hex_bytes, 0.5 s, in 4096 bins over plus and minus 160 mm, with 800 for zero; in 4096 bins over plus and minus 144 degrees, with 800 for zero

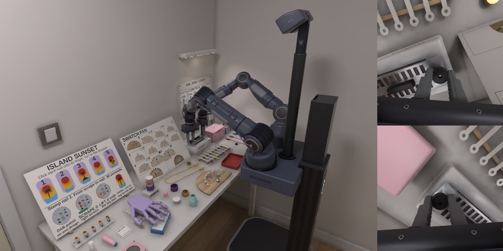R 80 702 1584, 0 100 0, 16 0 -99, 26. L -10 701 1466, 0 100 0, -89 0 -46, 24. Base. Camera 1595, -1 37 93, 100 3 0

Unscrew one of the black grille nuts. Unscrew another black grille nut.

7FA8017FE8027FF4A9FFF7FF8008007FF8054AEFFD800800800
